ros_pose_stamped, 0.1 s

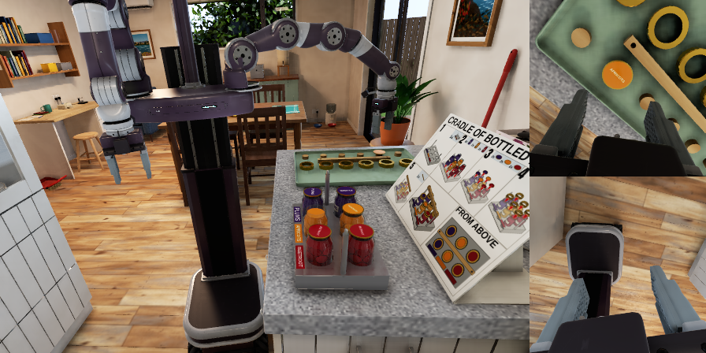R 362 -136 175, -1 0 -100, 23 -97 0, 68. L 11 740 128, 0 0 -100, 43 -90 0, 63. Base. Camera 1096 170 480, -90 6 -43, 10 99 -6
right_pose: {position: {x: 0.3618, y: -0.1358, z: 0.1746}, orientation: {x: 0.993, y: 0.117, z: -0.004, w: 0.001}}
right_gripper: {position: 0.0677}
left_pose: {position: {x: 0.0108, y: 0.7403, z: 0.1281}, orientation: {x: 0.975, y: 0.221, z: 0.000, w: 0.001}}
left_gripper: {position: 0.0626}
base: {forward: 0.0000, left: 0.0000, turn_left: 0.000}

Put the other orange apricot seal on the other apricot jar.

right_pose: {position: {x: 0.3620, y: -0.1360, z: 0.1744}, orientation: {x: 0.993, y: 0.117, z: -0.004, w: 0.001}}
left_pose: {position: {x: 0.0105, y: 0.7409, z: 0.0879}, orientation: {x: 0.983, y: 0.183, z: -0.002, w: -0.002}}
base: {forward: -0.0002, left: 0.0002, turn_left: 0.000}
